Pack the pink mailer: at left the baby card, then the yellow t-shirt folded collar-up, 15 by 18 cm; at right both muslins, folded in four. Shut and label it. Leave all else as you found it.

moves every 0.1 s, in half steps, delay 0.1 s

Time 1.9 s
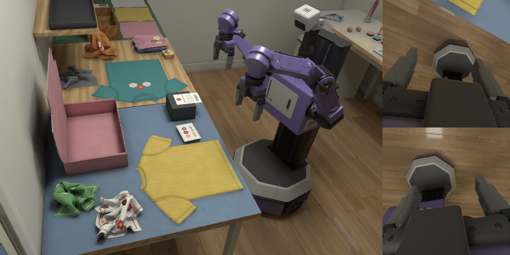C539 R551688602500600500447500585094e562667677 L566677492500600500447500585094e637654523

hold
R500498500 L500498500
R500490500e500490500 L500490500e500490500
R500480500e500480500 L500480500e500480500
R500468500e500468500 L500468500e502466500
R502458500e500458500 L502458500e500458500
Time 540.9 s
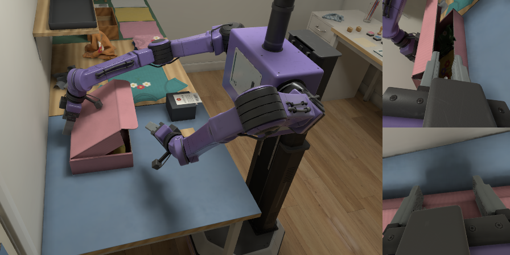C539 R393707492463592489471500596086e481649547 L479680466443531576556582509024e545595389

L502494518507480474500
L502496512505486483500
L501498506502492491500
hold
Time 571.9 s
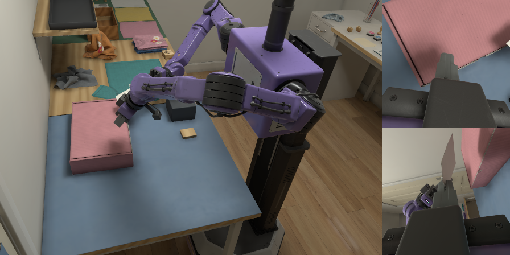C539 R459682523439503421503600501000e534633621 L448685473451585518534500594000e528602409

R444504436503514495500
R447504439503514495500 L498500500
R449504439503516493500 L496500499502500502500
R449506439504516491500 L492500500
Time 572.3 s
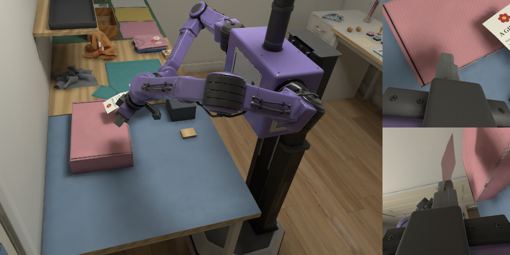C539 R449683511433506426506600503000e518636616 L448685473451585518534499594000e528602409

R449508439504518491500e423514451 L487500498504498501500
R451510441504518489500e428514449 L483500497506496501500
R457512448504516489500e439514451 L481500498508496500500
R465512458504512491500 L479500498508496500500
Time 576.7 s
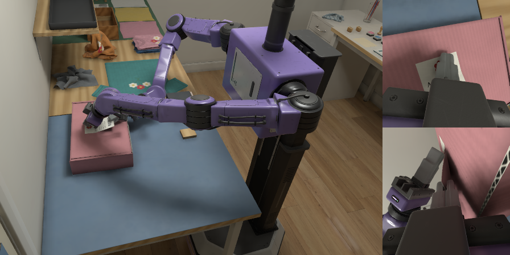C539 R436699495424518438519598505004e496643597 L414702491446577534519472594000e518640439

hold
hold
R498500500500500500504
hold
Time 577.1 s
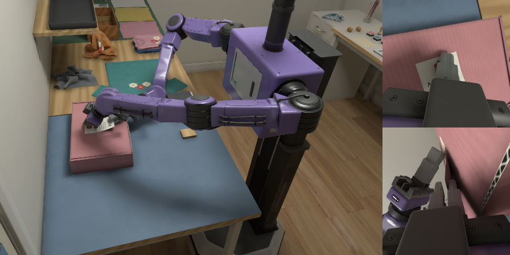C539 R436699495424518438519598505014e496643597 L414702491446577534519472594000e518640439

hold
R502500502
R507498505
R514498507
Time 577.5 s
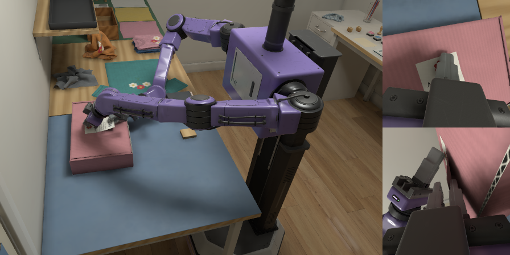C539 R437699495424518438519598505014e497643598 L414702491446577534519472594000e518640439

R519498512
R524500516
R528500519
R529498521
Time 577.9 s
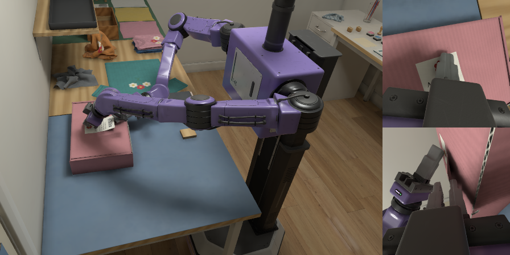C539 R441698498424518438519598505014e499642600 L414702491446577534519472594000e518640439

R530494525
R532488528
R533484532
R528484529
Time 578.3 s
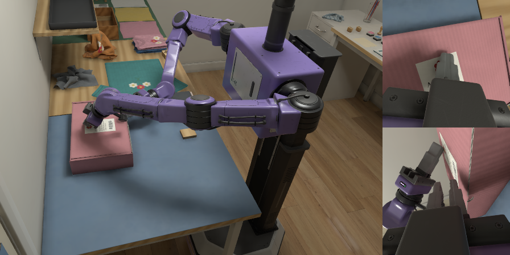C539 R447696503424518438519598505014e504641606 L414702491446577534519472594000e518640439

R521486522
R511492512
hold
hold
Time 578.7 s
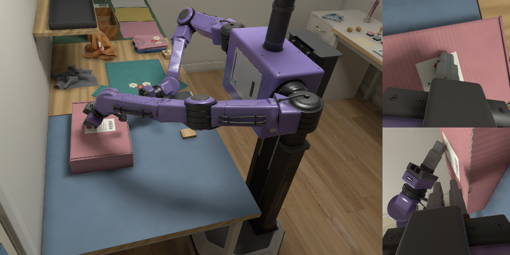C539 R450694506424518438519598505014e508639609 L414702491446577534519472594000e518640439

hold
hold
R506496509500498500504 L498502500
R512488518500498500511 L498498500
R521480531500496500500 L498492500
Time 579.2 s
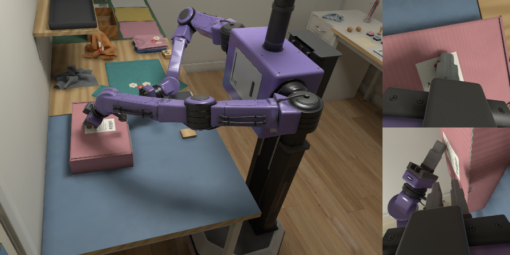C539 R451694507424518437519598505025e510639610 L414702491446577534519472594000e518640439

R524476538500494500505 L500486500498498500510
R525472544500492500500 L504482499495496503508
R522470547500490502505 L508482498491494504509
R518468547498490502500 L512484500487492505500
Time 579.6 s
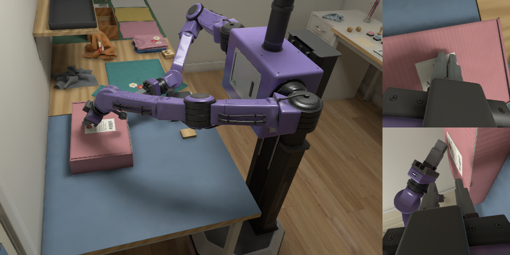C539 R455689515427518434518598506035e522636617 L414699491445578530517475595011e517636437

R516468550498490502500 L516488501483488506514
R516466558497486505500 L518494500478486504500
R518466568497484505504e595474523 L521500502476482503509
R517468572499484504500e586464513 L523502503476482501500
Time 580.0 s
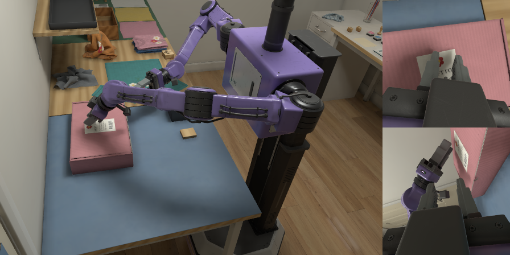C539 R458683525432515428516599506039e539632622 L417698491441579516510487599034e517629439

R516472568499484504500e560454506 L521504504476482501500
R512482549501486504500e535462501 L515506503482486500500
R510490527500490502500 L508508500488492500500
R504496509 L504514499e499516504
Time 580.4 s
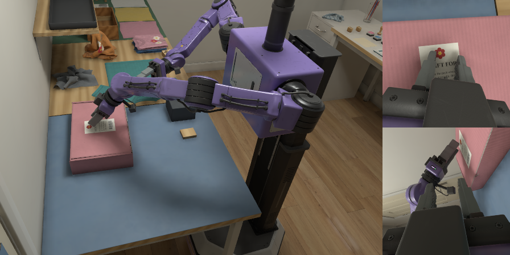C539 R460679535438514423513599507039e547625623 L420699492439580501501499600034e518627445

L502520500498498500503
L500520500
L500516500
L500510500
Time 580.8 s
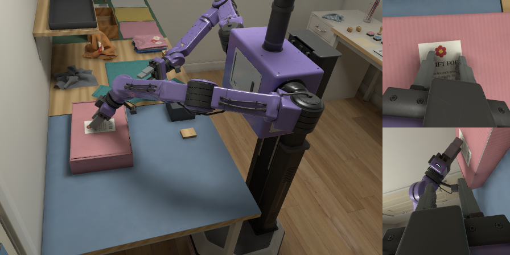C539 R460679535438514423513599507039e548625623 L420702492439579500500500600037e518630445

hold
hold
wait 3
L502500500
L502496500
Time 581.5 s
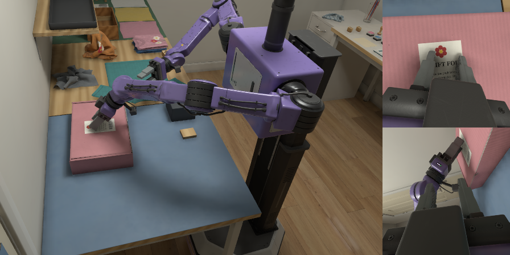C539 R461679535438514423513599507039e547625623 L420702492439579500500500600037e518630446

L502492500
L502486500
L508484500e501486484
L519484502
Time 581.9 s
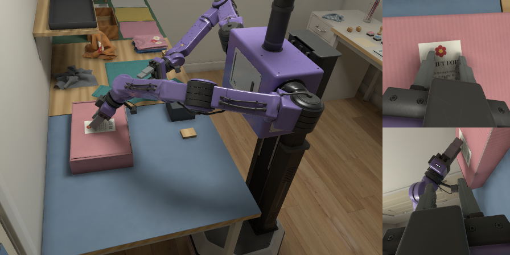C539 R461679535438514423513599507039e547625623 L421700492439579500500500600037e518628444

L526492505
L530498508
L526504507
L522508506
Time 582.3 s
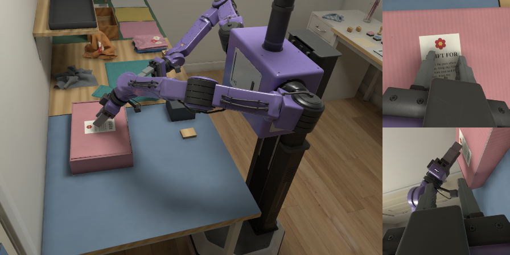C539 R461679535438514423513599507039e547625623 L426699493439579500500500600037e517624441

L513512503
L506514501
L502514500
L500512500
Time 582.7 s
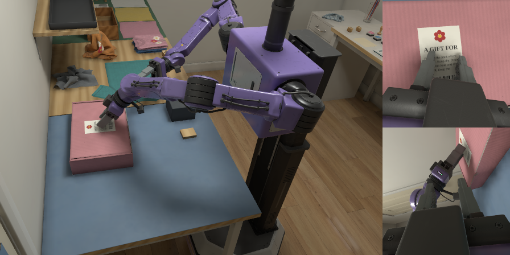C539 R460679535438514423513599507039e547625623 L427702493439579500500500600037e517625441

hold
hold
L500498500
L500496502
L498490502
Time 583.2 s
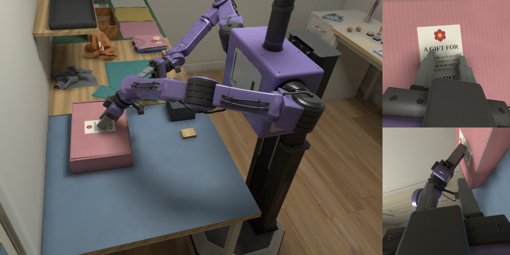C539 R461679535438514423513599507039e547625623 L427702493439579500500500600037e517625441

L500486502
L509484502
L519486502
L526490505
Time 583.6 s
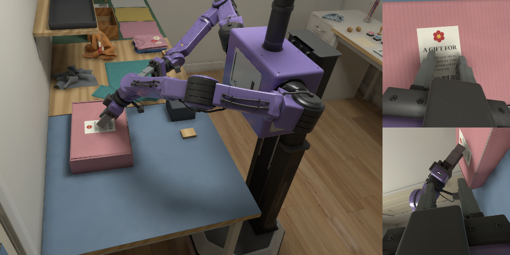C539 R460679535438514423513599507039e547625623 L428700494439579500500500600037e518623441

L528496507
L526504507
L520510506e500502492
L511514504e500512490
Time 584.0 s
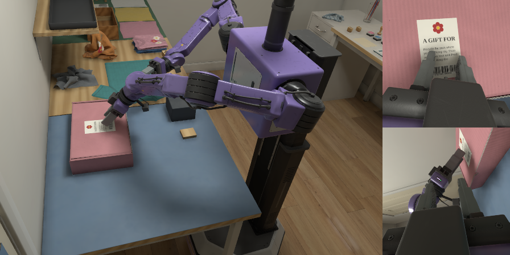C539 R461679535438514423513599507039e547625623 L432699495439579500500500600037e518620439

L507516503e498520490
L502512500
L500510498
hold
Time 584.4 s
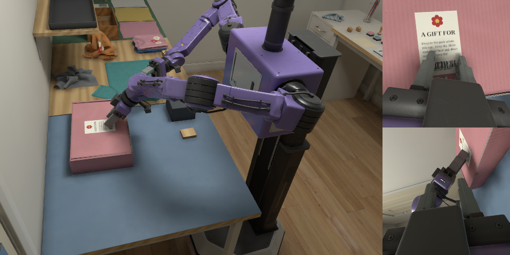C539 R460679535438514423513599507039e548625623 L434702495439580500500500600037e517623438

L500502500
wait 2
L500502500
hold
L500504500
hold
L500506500
hold
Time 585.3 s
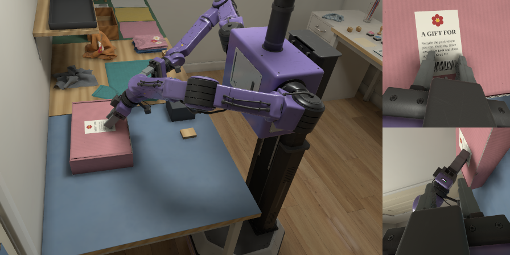C539 R461679535438514423513599507039e547625623 L433702495439579500500500600037e517623439

hold
L500502500
L500496500
L500490500
L498484500
L489480496
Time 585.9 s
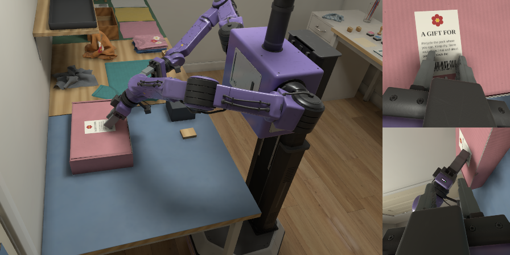C539 R460679535438514423513599507039e548625623 L433702495439580500500500600037e517622438

L478482494
L467488490
L461496488
L458502486
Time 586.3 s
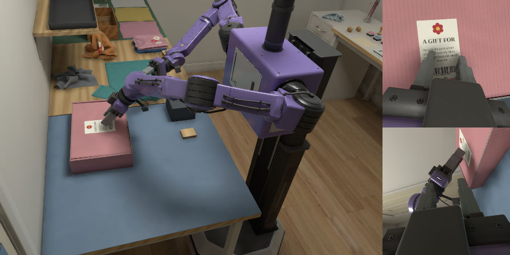C539 R461679535438514423513599507039e548625623 L429699494439580500500500600037e517624439

L461508488
L474512493
L487514495
L498516498
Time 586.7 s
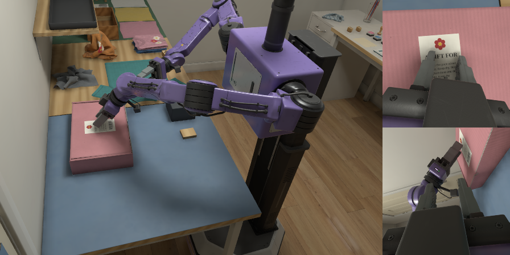C539 R460679535438514423513599507039e548625623 L423700492440580500500500600037e517629442

L500514500
L500510500
L500506500
hold
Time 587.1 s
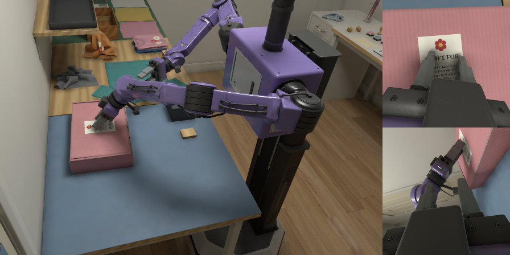C539 R461679535438514423513599507039e548625623 L423702492439579500500500600037e517630442

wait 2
L500502500
L500498500
L500490500
L502480500502500500504
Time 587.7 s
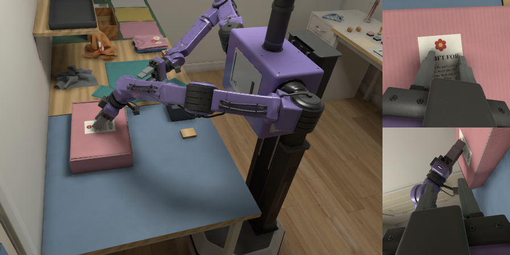C539 R460679535438514423513599507039e548625623 L423702492439579500500500600037e517630442

R502498500 L504472497
R502498502500500500505 L507466496500502500505
R505496505500500498500 L518460490500502498500
R506494509502498498507 L529452482499504496506
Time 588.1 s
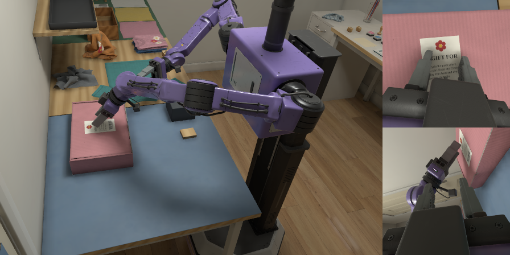C539 R461679535438514423513599507044e548624623 L424696492439580501501500600046e517625439

R511490512502498498500 L543442473499506496500
R513486516503498495507 L552438467499510496506
R514484518503498495500 L561438461501510494500
R514486518503498495504 L565442460501510494504
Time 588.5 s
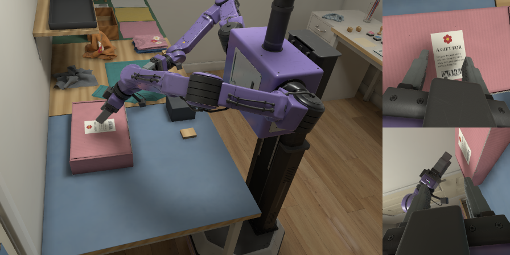C539 R463677538440517422516598509058e552620623 L433686486441581503506500600058e519612427

R511488516501498496500 L565450458501510494500
R511490514501498496505 L563460460499512494505
R509490514502498498500 L568466455499512494500
R511490512502498498505 L576470452499514496505
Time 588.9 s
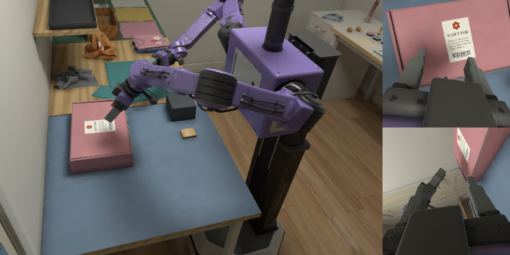C539 R465675541441519421518598510067e554616622 L444678479444583507513500599067e525603414

R511488512502498498500 L583474446499514496500
R510490510503498495504 L584476444499514496504
R508490511 L584478444499514494500
R508492511502498498500 L581480447499514494503
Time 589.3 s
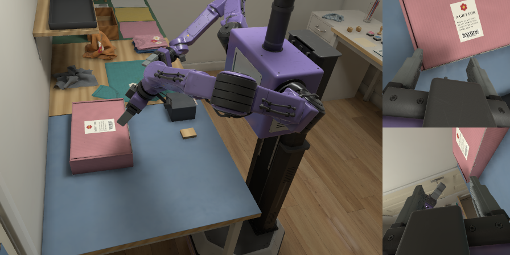C539 R467673543442521421520597512076e557612621 L459673469446584512521500598076e535596400

R506492511502498498500 L574482452499514496500
R506494511502498498504 L565486458499512496500
R504494507 L549490470499508496500
R503496505 L534496479499506496500
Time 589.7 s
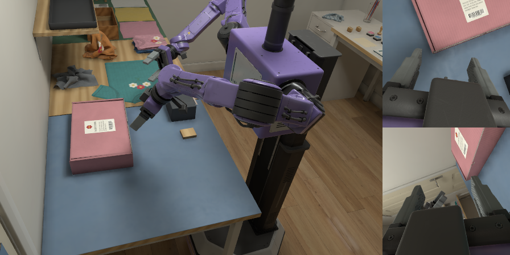C539 R468672545444523421521597513080e558609620 L471670462449585516528499596079e545594389

L516498489
L507500494
hold
hold
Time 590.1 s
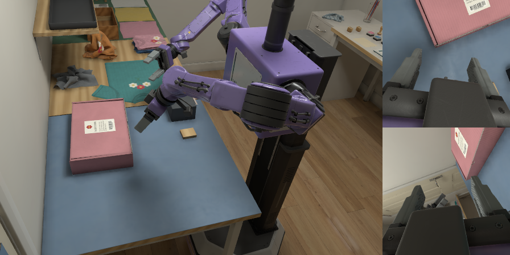C539 R468671545444523421521597513080e559608620 L473670460450585516530499595079e547594387

L500500500
hold
hold
hold
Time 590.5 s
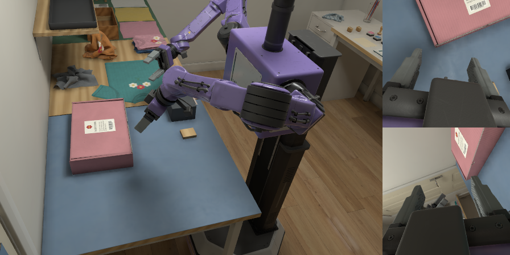C539 R468671545444523421521597513080e559608620 L473670460450585516530499595079e547594388

hold
hold
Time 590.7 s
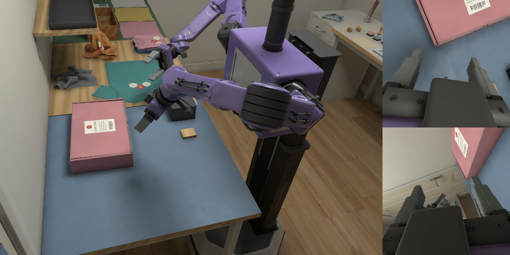C539 R468671545444523421521597513080e559608620 L473670460450585516530499595079e547594388

hold
hold
hold
hold
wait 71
done
